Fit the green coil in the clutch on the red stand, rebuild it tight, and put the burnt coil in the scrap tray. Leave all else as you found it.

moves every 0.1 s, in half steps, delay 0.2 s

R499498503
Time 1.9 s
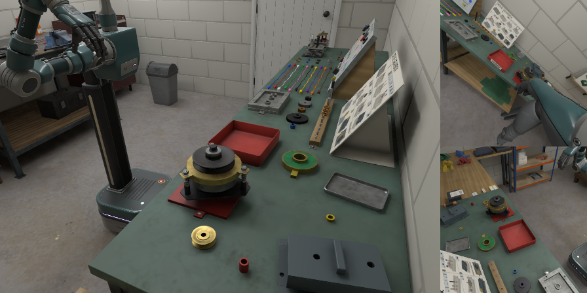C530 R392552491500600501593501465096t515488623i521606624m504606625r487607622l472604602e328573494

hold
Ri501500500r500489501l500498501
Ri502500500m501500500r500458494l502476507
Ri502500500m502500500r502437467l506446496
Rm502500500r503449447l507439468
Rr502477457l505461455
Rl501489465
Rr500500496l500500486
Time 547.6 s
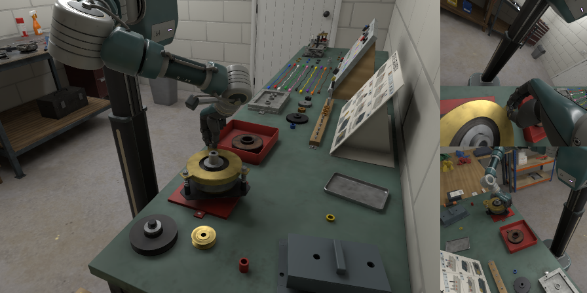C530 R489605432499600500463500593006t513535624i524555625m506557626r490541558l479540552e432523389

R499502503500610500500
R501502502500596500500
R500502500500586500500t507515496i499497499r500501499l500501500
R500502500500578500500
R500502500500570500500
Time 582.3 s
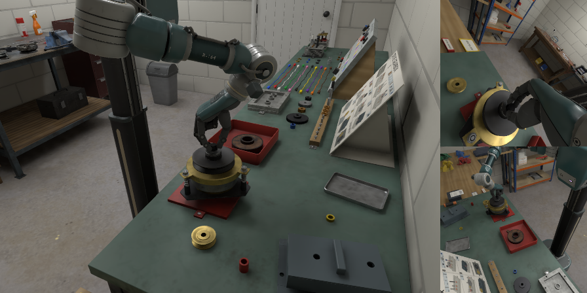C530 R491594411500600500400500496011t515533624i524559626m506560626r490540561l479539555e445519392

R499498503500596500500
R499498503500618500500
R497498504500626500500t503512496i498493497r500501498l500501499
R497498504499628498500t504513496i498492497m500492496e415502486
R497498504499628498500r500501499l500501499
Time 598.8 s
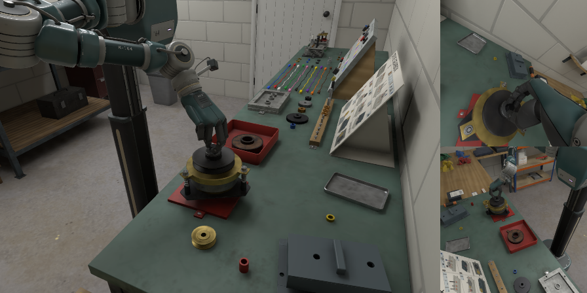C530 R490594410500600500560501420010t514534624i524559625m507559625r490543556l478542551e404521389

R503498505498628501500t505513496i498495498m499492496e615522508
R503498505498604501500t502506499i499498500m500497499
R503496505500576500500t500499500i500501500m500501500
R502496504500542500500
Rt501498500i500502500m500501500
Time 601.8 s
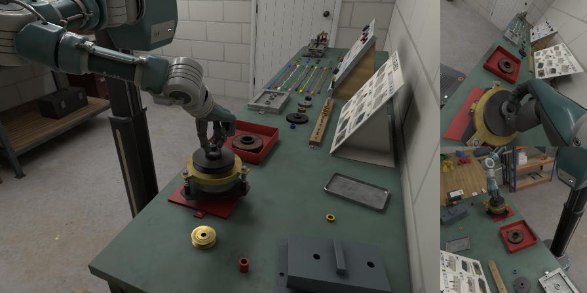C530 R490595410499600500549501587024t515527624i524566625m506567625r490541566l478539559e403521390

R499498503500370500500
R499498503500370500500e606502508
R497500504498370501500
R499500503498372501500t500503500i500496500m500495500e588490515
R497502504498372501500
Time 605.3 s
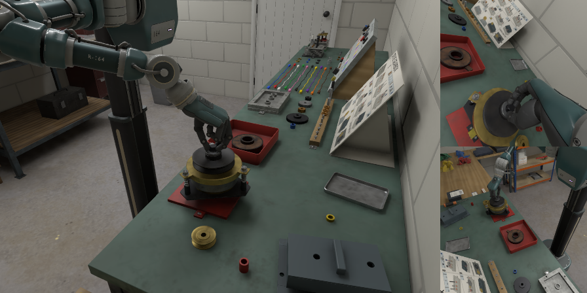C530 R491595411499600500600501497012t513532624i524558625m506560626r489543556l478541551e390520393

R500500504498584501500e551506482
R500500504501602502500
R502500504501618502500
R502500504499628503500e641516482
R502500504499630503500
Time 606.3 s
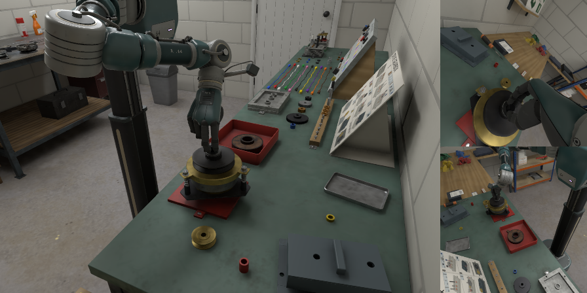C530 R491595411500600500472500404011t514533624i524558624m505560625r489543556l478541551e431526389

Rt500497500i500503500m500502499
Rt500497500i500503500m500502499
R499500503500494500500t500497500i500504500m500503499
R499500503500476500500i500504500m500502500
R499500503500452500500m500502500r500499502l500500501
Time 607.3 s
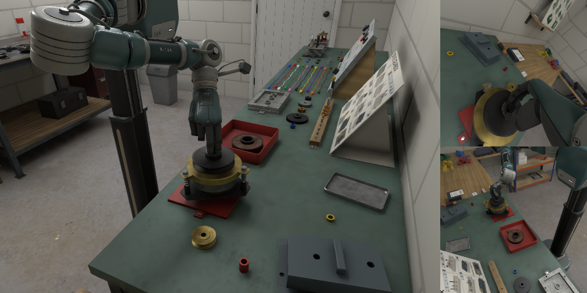C530 R491595411499600500516500401024t514528624i524566625m506566625r490540560l478540554e426525388

R497498504499378498500
R499498503501394497500r500500502
R501498502501410497500l500501501
R501498502502418499500
R500498500502424499500l500501501
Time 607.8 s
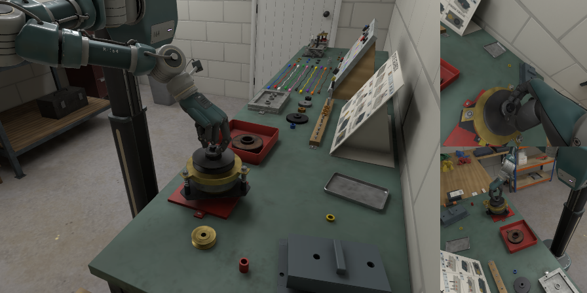C530 R490595411499600500592501460025t515527624i524566626m507567625r490540565l479538558e396521391

R500498500501430497500
R500498500499432498500l500500501
R501498502499432498500
R499498503500428500500
R500498504500426500500
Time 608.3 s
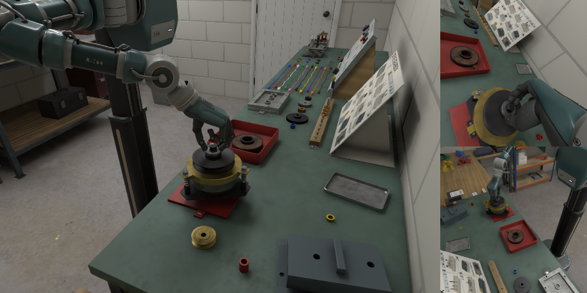C530 R490595410499600500598501522025t515527624i524566626m507567625r490540566l479539559e391520393

R500498504500422500500e542500486
R500500504500410500500
R500500504500394500500e584500481
R500500504502380499500
R502496504502372499500
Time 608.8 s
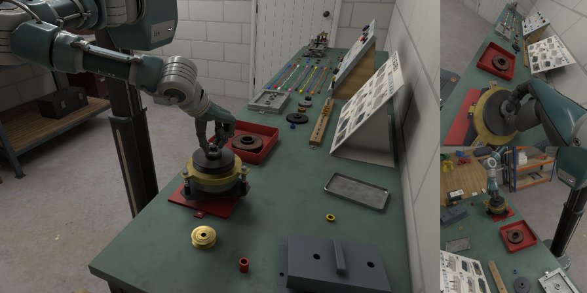C530 R490595410499600499561501579025t515527624i524566626m507567625r490540566l478539560e400520390

R500498504500370500500e614502496
R499498503498370501500
R499498503498372501500
R499500503498372501500i500499500e591500513
R497500504498370501500t500505500i500495500m500495500
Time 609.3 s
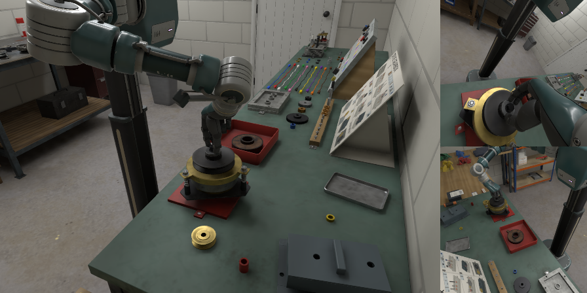C530 R491594410500600500458500591025t515527624i524566626m507567625r490540566l478539560e426521388

R497500504498370501500i500494500e565488515
R499500503498388501500t500505500i500494500m500495500
R501498502497418499500t500504500i500494500m500495500
R498498501497452499500t500504500i500499499m500495500
Rt500504500m500501500
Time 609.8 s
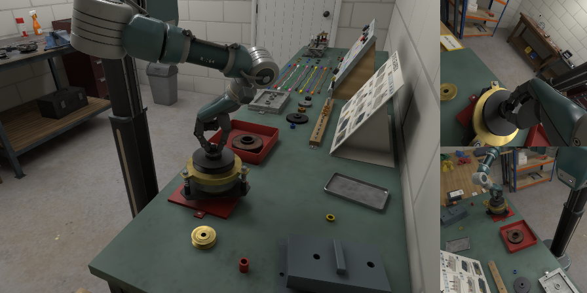C530 R491594411499600500401499511015t515532624i524561626m507562625r490540566l478539560e444519391

R501500502498494501500t500503499i499495499m500498499
Rt500509497i499492499m499496498r500500498l500501498
R499500503500500500500t501511496i498491498m499492497r500500497l501500497
R499500503500506500500t501513495i498492497m499492496l501501497
R499500503500522500500m500492497r500500497l501501497
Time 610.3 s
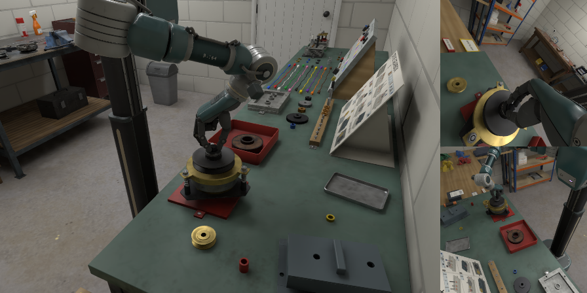C530 R491594411499600499400499496011t515534624i524559626m506561625r490541565l478539558e445519392

R500500504499546498500t501511496i499494498m500494497r500500497e492502497
R499500503499582498500t502510497l500500498
R499500503499612498500t502512496m500493497r500500497l500500498e459506489
R499500503500626500500t502514496i498492498m500491497l500500498
R499498503500628500500t501512496i498493498m500492497r500501497l500501498
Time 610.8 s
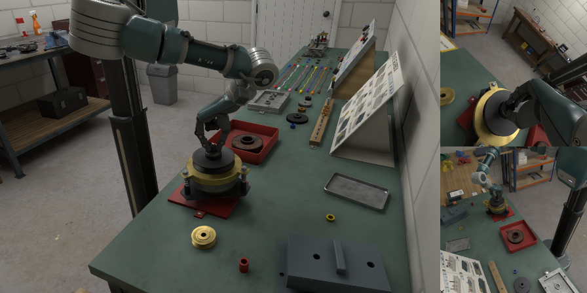C530 R491595410499600499407500536010t515534624i524558625m506561625r490540561l479540554e443520391

R497500504502628499500t501510497i498494498m500493497l500501498e409506487
R497500504499628498500t501512497i498494498m500492497r500501498
R499500503499628498500t502514496i498493498r500501498l500501499
R499500503499628498500t503516494i498492497m499491496
R499500503499628498500r500501499
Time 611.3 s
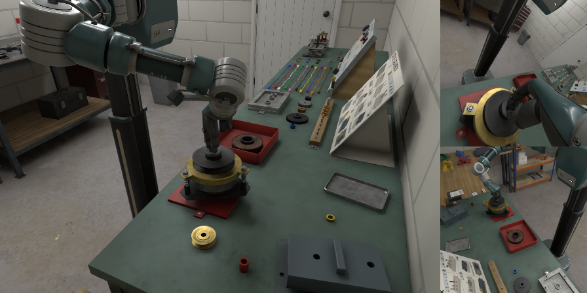C530 R490595410499600500490500599010t514534624i524557626m506560625r490541557l478541552e424521388

R501500502500624500500
R503498501500608500500t507516495i499494498m500489496
R503498501499590498500
R503500501497578499500
R501500502499574498500t510515495m500489494r499501500
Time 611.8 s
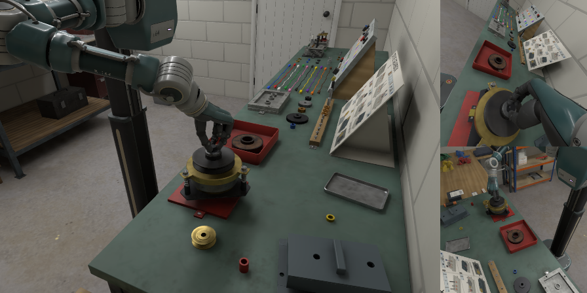C530 R490595411499600500579501561009t510535623i525556625m506561626r490542556l478542551e398520391

R500500504500570500500i497492497
R499500507500568500500
R499500507501568502500t510515495i497491496m499493497
R499500507501572502500t512516495
R499500507499578503500t515516495
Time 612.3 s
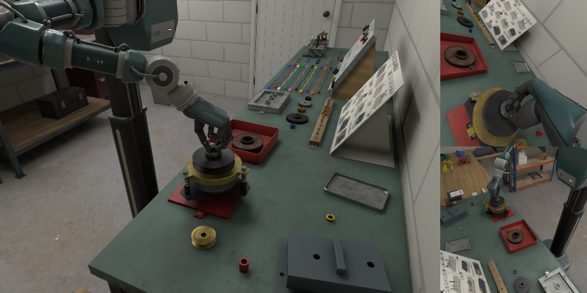C530 R491595410500600500600500505008t509535623i524557626m506558624r489543556l478542551e390519393

R499498507498580501500
R501498506498592501500e562508481
R503500505500610500500
R503500501498626501500e630516479
R502502499499632503500
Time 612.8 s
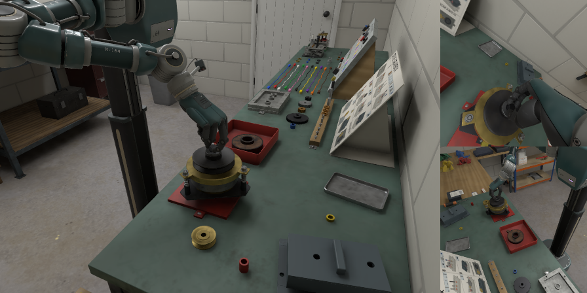C530 R490595411500600501579501439008t515535624i525557625m505560625r489543556l478542551e397521391

R497502499499632503500t497505499i499497500m501494498
R493500504501630502500t492503499i499497499e615526508
R490500507499610503500t493505498i499496499m500494498e588522511
R490500507500582504500t494509496i499495498m499492497e559516511
R490502507502548504500t496509496m499490496
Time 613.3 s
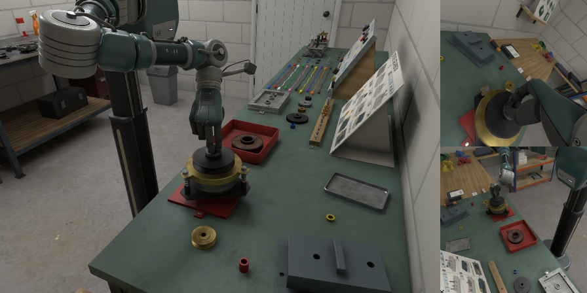C530 R492594410502600500482500402002t522540623i523553624m507561625r489543556l478542551e429526389

R490502507502522504500t496511496m499488495
hold
hold
Rt498508497i500497499m500492497
Rt499502499i500499500m500498499
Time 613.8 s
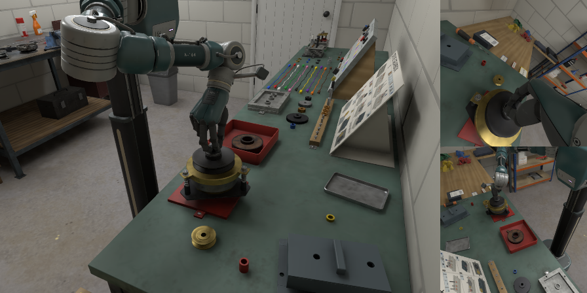C530 R492594410501600499454499411002t522540623i523552624m506562626r489543556l478542551e437529390

Rt500499500i500501500m500501500
R492502506t499499500i500502500m500501500
Rt499498500i500502500m500502500
Rt499497500i500503500m500502500
Rt497492501i501510501m500506500r500499502l500499501
Rt495490501i501515501m500506499r500498503l501498503
Rt495492501i501517501m500503499r501497505l501497504
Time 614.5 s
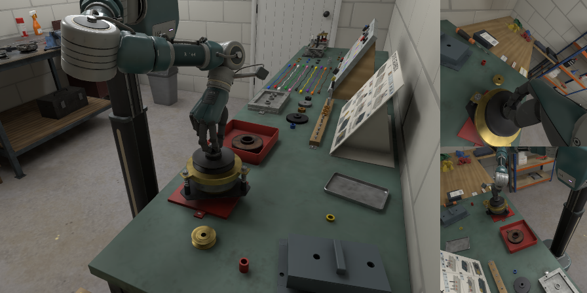C530 R492594411500600499454499411007t523537623i524553624m507565626r489543556l478542551e437529390

Rt496495501i499508501m500500499r500499506l501499505
Rt497498501i499501501r500500504
Rt498499500m500499500r500500504l500500503
Rr500500502
Rt499499500r500500502l500500502
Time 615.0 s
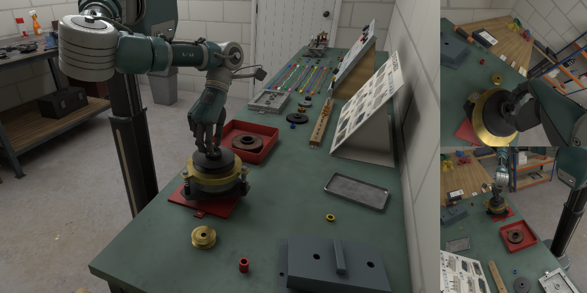C530 R491595411500600500454499411028t516526624i524570626m507569625r490541563l479539557e436529390

hold
R499498503
R500484504
R500464504500496500500e494482496
R503436510500486500500t500494500i500506500m500506500e495452494
R506414517500476500500t500489500i500511500m500511500e499424494
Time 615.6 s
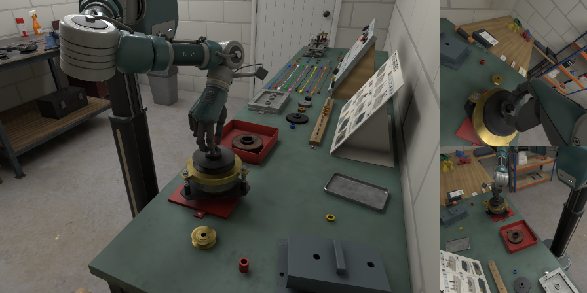C530 R491593411499600500454500411028t515525624i524568626m507568625r490541566l478539559e437529390

R511398528500464500500t500489500i500511500m500511500
R515396535500452500500e497404504
R516410532500452500500e492400506
R512428525500462500500e492414511
R506456517500478500500e489458505
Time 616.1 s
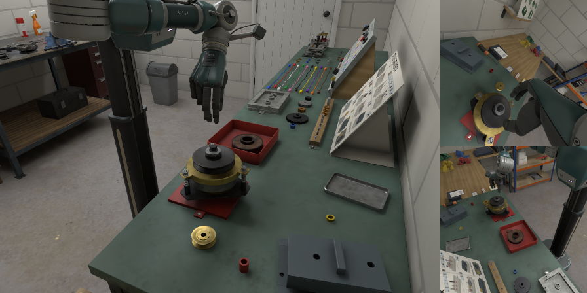C530 R494571416500600500481500402051t515514624i524580626m507580625r490541566l478539559e437512390

R503480510500490500500
R500496504
hold
hold
hold
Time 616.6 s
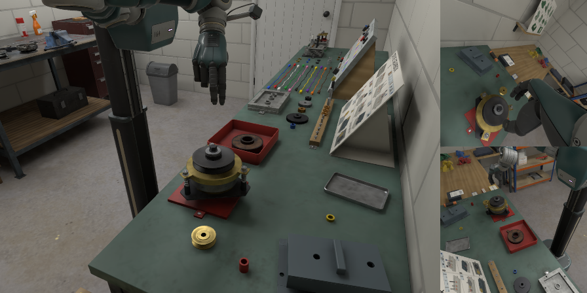C530 R495563418500600500495500400052t515514624i524580626m507580625r490541566l478539559e436501391

hold
hold
hold
hold
hold
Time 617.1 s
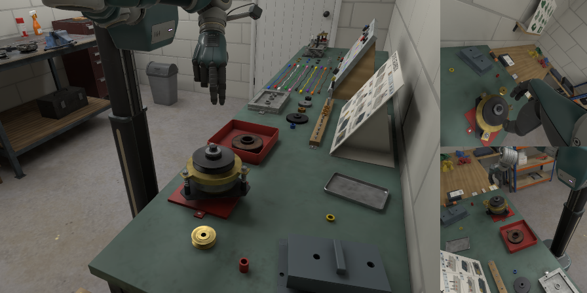C530 R495563418500600500495500400052t515514624i524580626m507580625r490541566l478539559e436501391

hold
hold
hold
hold
hold
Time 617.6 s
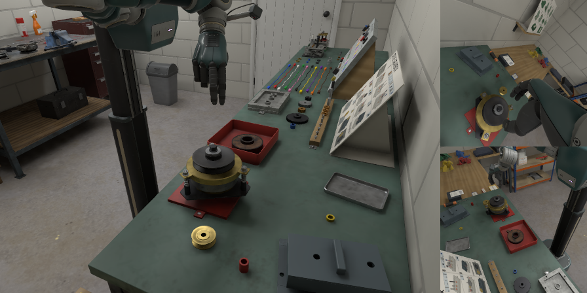C530 R495563418500600500495500400052t515514624i524580626m507580625r490541566l478539559e436501391

done
